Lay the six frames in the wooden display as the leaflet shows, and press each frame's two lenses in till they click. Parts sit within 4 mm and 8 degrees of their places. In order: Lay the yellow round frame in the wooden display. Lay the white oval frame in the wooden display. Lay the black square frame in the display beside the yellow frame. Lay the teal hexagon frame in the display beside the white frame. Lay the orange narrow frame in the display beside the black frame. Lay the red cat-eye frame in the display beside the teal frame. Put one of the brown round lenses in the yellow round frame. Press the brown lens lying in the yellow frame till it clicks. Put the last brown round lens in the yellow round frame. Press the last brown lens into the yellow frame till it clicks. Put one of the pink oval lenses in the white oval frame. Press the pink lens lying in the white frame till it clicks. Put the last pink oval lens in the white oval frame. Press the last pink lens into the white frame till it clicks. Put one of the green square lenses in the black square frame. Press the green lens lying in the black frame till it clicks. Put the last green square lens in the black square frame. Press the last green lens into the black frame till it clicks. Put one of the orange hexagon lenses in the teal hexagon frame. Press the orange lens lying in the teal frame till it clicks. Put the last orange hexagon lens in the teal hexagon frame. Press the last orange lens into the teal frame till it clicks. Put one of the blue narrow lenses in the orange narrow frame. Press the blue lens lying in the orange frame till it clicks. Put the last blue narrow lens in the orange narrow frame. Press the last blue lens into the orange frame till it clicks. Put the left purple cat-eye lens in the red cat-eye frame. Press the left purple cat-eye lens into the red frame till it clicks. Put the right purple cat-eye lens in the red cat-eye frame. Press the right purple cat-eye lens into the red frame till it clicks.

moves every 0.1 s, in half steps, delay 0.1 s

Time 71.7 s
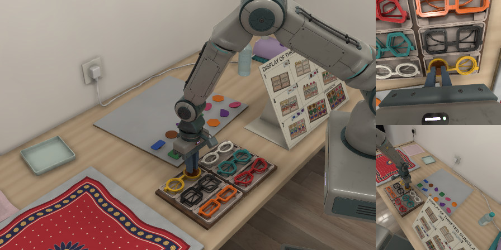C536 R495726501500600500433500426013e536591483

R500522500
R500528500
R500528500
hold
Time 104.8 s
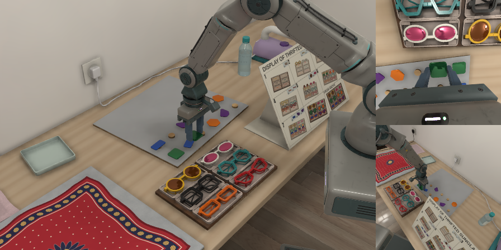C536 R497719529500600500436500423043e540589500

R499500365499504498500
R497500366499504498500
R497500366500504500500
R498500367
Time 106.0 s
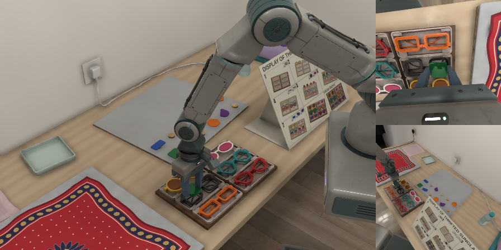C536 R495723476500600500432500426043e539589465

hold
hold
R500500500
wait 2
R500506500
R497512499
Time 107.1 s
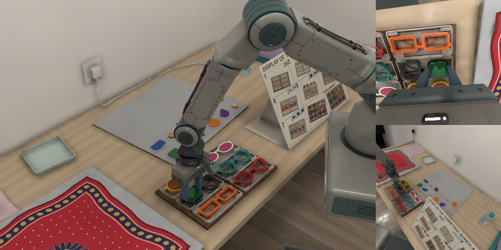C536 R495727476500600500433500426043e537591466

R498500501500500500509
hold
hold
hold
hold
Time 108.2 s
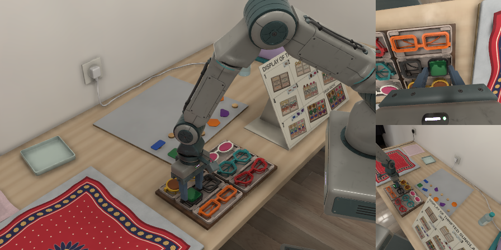C536 R495724476500600500433500426046e538590466

R500500500
R500506500
R500510500
R501516502
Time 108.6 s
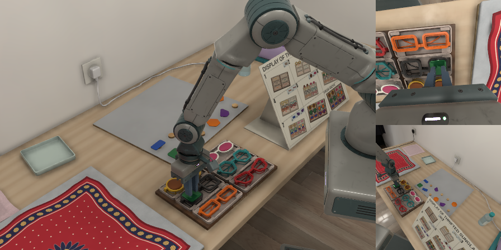C536 R494725476500600500433500426014e538590466

R501518502
R500522500
R500526500
R500528500
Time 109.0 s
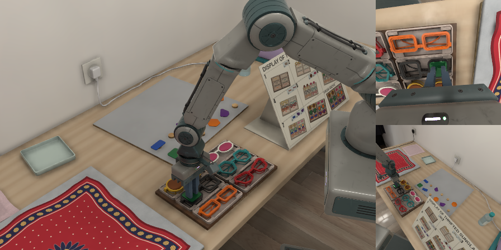C536 R495727476500600500433500426014e537592466

hold
hold
R500510500
R499492503
R496468512
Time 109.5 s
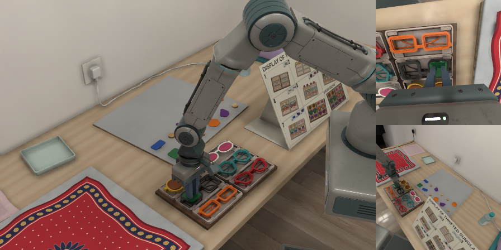C536 R495727476500600500433500426014e537591466

R492448527
R487458558498498501500
R477482586500496500540
R471500613500496500540
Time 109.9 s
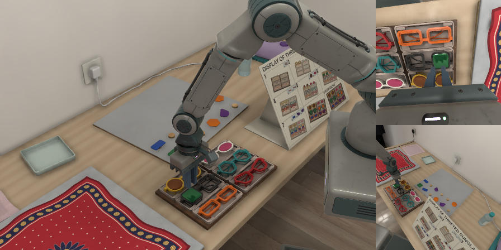C536 R493719484500600500433500426014e539587473

R468504622500496500529
R470508628500496500500
R469514624500496500500
R473522609500496500500
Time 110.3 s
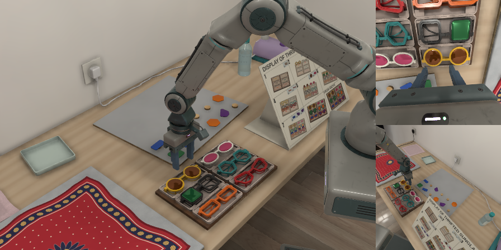C536 R488720506500600500435500424054e536591485

R478524588
R484524562501498502500e487534534
R491520536501498502500
R496514515
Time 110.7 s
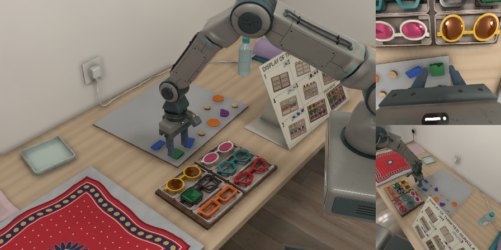C536 R483725526500600500437500422054e533600497

R499506506
R500504500
hold
hold
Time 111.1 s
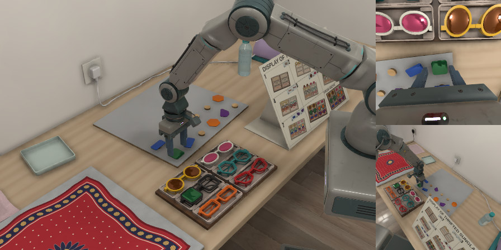C536 R483726527500600500437500422054e533601498

hold
hold
R498502501500498500500
R496506501500496500500
R494512499500494500500
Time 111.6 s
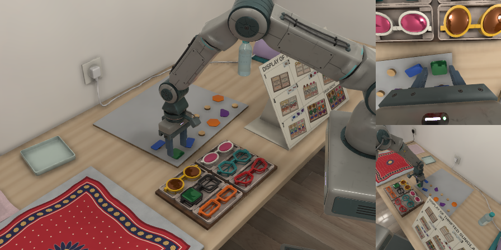C536 R483726527500600500438500422054e532601498

R496516498
R497516499
R500514500
R500508500
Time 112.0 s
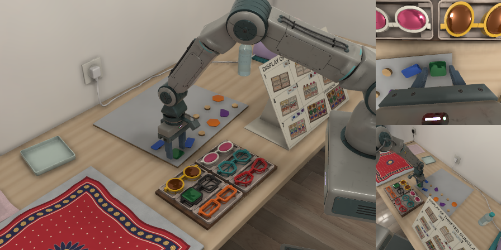C536 R482730527500600500440500420054e531604499

hold
R500500500
R500500500500500500460
R500500500500500500460
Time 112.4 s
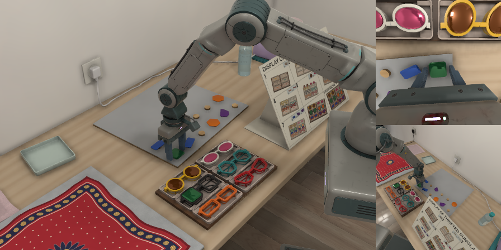C536 R482730527500600500440500420046e531604499

R500500500500500500460
R501500502500500500490
R501500502500500500490
R500500500500500500490
hold
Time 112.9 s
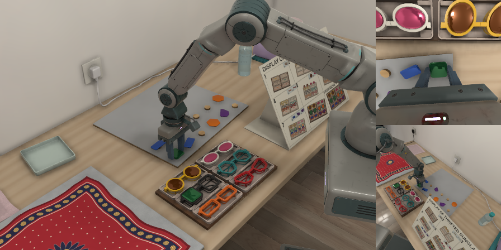C536 R482730527500600500440500420043e531604499

hold
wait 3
R503480498
R509460489
R525444466500502500500
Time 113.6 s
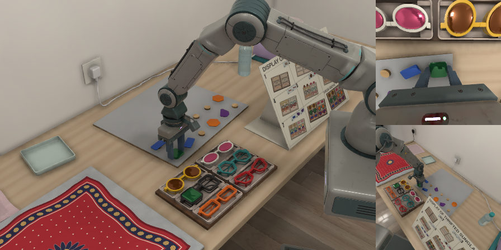C536 R482728527500600500440500420043e532601498

R544446440500504500500
R562462413500506500500
R575484394499508498500
R579498389499510498500
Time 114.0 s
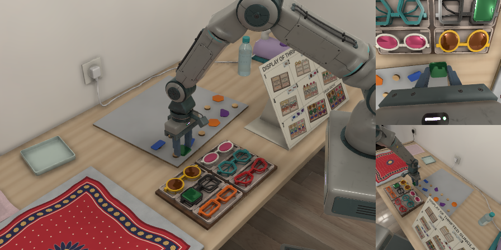C536 R492719513499600500437500422043e539588488

R574502395499508498500
R560506417500506500500
R542512442500504500500
R524516468
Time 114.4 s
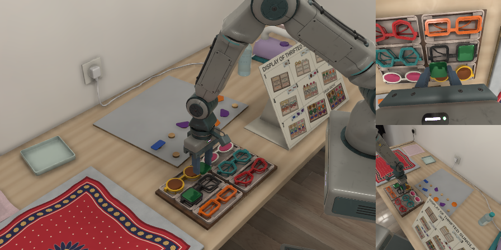C536 R505720493499600500433500426043e542583478

R510518486499502498500
R502514496
R500510500
hold
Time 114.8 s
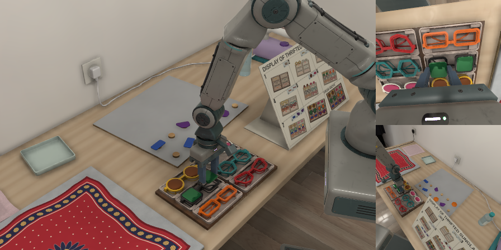C536 R507723490500600500432500426043e541584478

hold
hold
R502506499
R503512498
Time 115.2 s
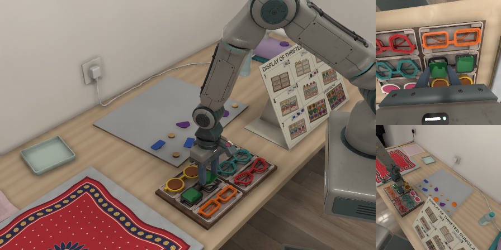C536 R507724490500600500432500426043e541585478

R502516499
R502514499
R500508500
R500504500500500500510
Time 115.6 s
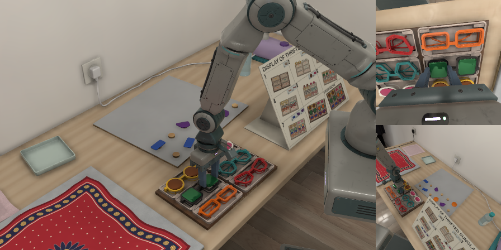C536 R508726490500600500432500427043e539587478

R500502500500500500509
R500500500
hold
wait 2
R500494500
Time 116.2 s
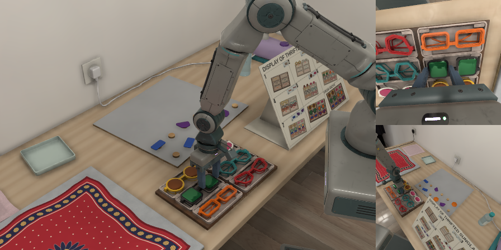C536 R507727490500600500432500426052e539587478

R500486500
R500484500
R498488501500500500462
hold
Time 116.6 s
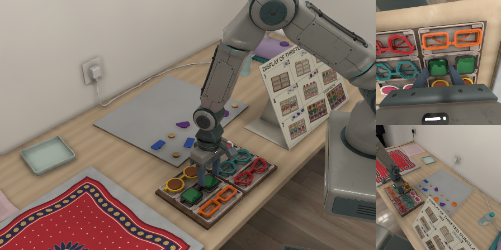C536 R507724490500600500432500426049e540585478

R498500501
R500506500
R500510500
R500514500
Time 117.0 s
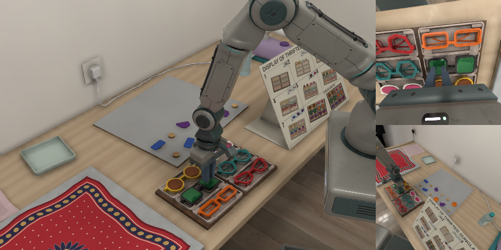C536 R507725490500600500432500426014e540586478

R500518500
R500522500
R500526500
R500528500
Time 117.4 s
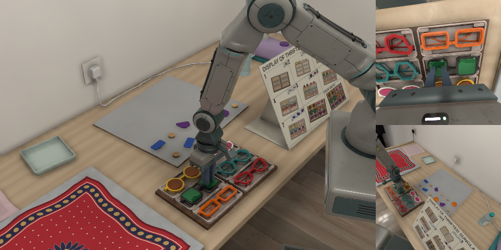C536 R507727490500600500432499427014e539587478

hold
hold
R500510500
R501492502
R502468513
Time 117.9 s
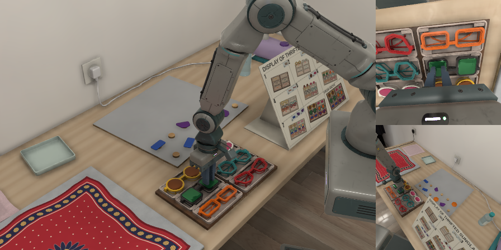C536 R507726490500600500432500426014e539587478

R503448529500504500500
R505458560500510500500
R507482590500514500540
R508498616500516500540
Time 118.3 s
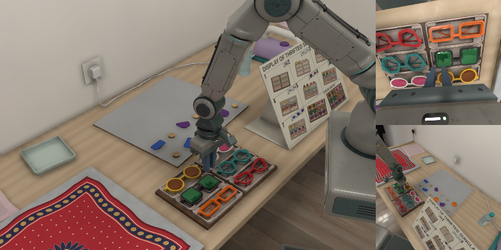C536 R508719501500600500428500430022e543581484

R507500629500518500534
R507500634500520500500
R510500634500520500500
R510502634500520500500
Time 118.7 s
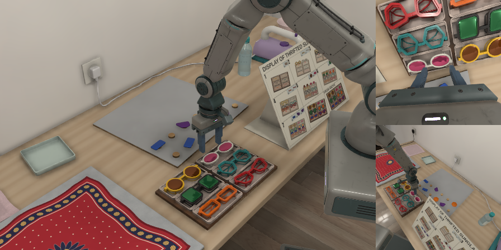C536 R511719528500600499419500441056e544584501

R509504635500520500500
R507510634500520500500
R508514628501520502500e500540563
R507520612501518502500e497544556
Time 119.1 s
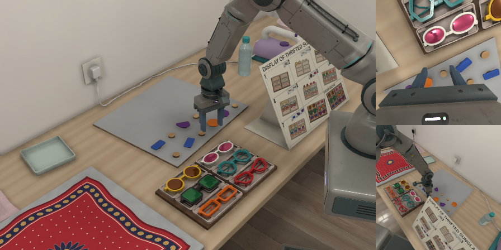C536 R513721555500600499412500453056e545590516

R505524591500514500500e496544551
R503524564502510499500
R505522538
R501514516501502502500
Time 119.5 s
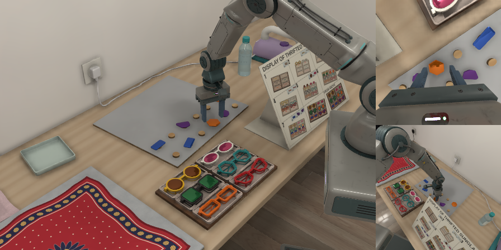C536 R514725570501600500408500460056e544598524

R501508504
hold
hold
hold
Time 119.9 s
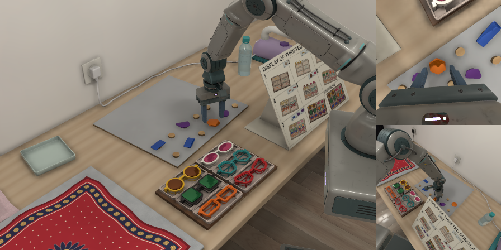C536 R514726570500600500408500460056e544599525

hold
R502504499
R502506499500502500500
R504512499
R503514501
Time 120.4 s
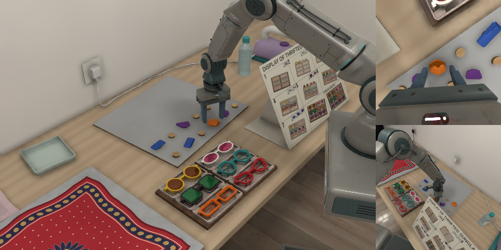C536 R515727570500600500408500461056e544599525

R502516499
R500514500
hold
R501504502
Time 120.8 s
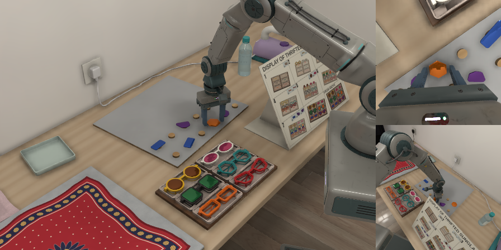C536 R515730570500600500408500461056e544601526

hold
R500500500500500500460
R500500500500500500460
R500500500500500500460
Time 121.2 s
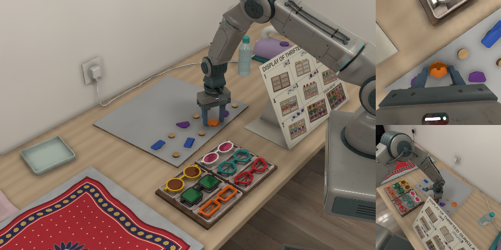C536 R515730570500600500408500461043e544601526

R500500500500500500490
R500500500500500500490
R500500500500500500490
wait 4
R501482497
R502462489
R509444464500502500500
R519444436500504500500
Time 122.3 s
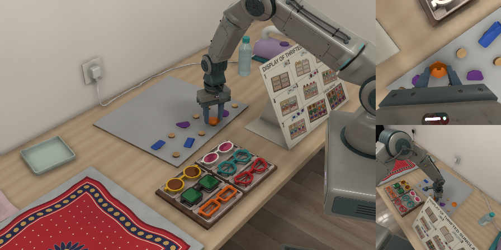C536 R515726568500600500408500461043e545595523

R530460403500506500500
R543482383499506498500
R552498374501506497500
R558500377501506497500
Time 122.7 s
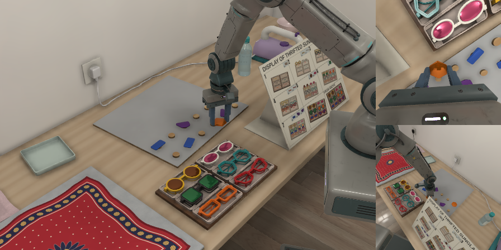C536 R522719548500600500406500465043e548583511

R559502386500506500500
R554504399498506501500
R541508423499504498500
R527512447499502498500
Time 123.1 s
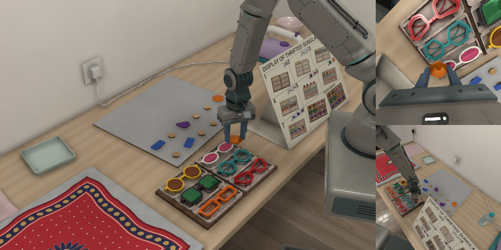C536 R533720526499600500405499469043e551577504

R514516471
R506518488
R502514499
R500508500
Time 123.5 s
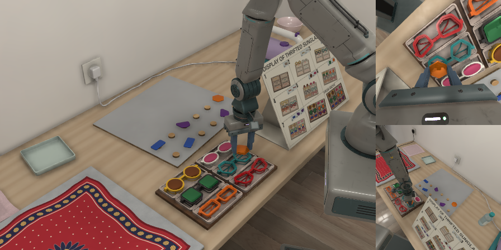C536 R535723520500600500405500469043e550579505

hold
hold
hold
R502506499
R502512499
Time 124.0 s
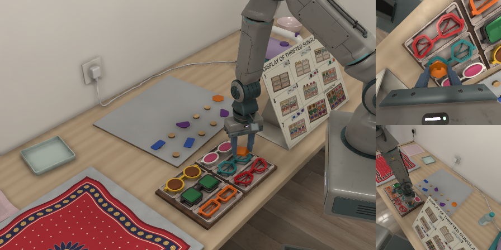C536 R535723520500600500405500469043e549580506

R503516501
R503514501
R502510499
R500504500500500500510
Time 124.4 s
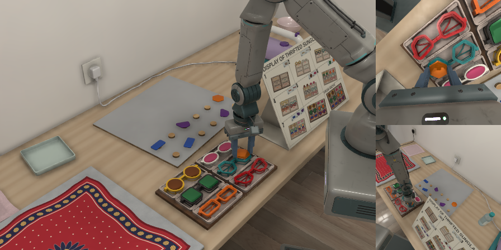C536 R536726520500600500405500469043e548582508

R500502500500500500509
R500500500
hold
hold
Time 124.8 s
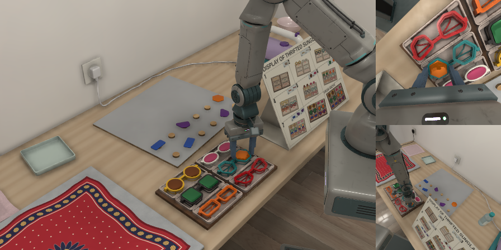C536 R535727520500600500405500469052e548582508

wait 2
R500494500
R500486500
R500484500
R500488500500500500461
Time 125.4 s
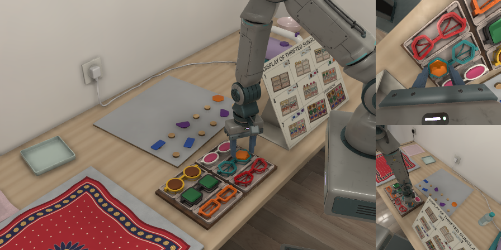C536 R535725520500600500405500469052e549580507

R500496500
R500502500
R500506500
R500508500
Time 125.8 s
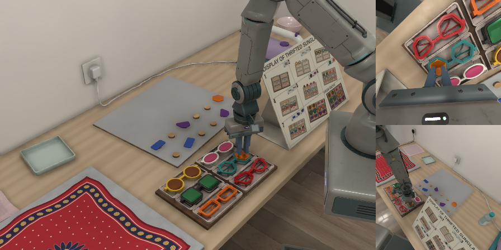C536 R535725520500600500405500469013e549580506

R500514500
R500520500
R500524500
R500526500
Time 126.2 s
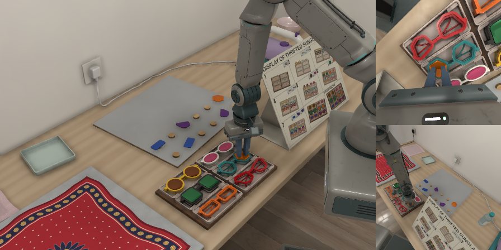C536 R535727520500600500405500469013e548582508

R500526500
R500526500
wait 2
R500510500
R498492501
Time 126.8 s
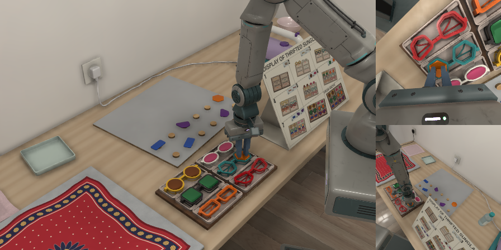C536 R535727520499600500405499469013e548582508

R492468510500502500500
R483448524
R465456551500506500500
R449478577500510500540
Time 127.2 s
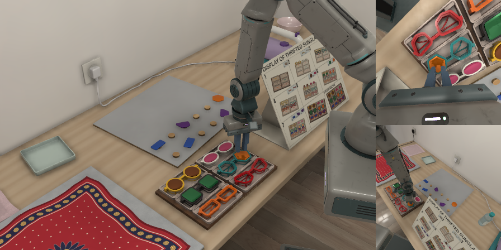C536 R533720523500600500405500470013e551577504

R440490603500512500540
R442490616500512500526
R449488623500514500500
R457488627500514500500
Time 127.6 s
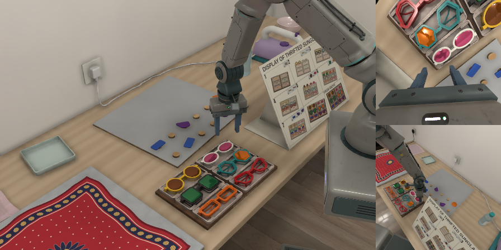C536 R522717544500600500402500478057e547584509

R467490632500514500500
R479492634501514502500
R490496636501514502500
R497502636501514502500
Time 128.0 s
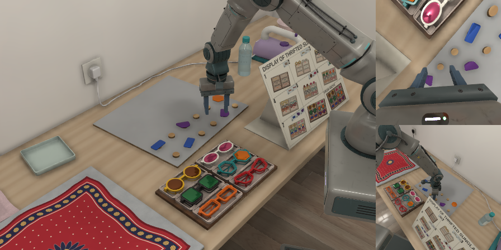C536 R517715572500600500401500489057e546593522

R505514633500514500500
R511526629500514500500
R515536613501512502500
R515542592501510502500
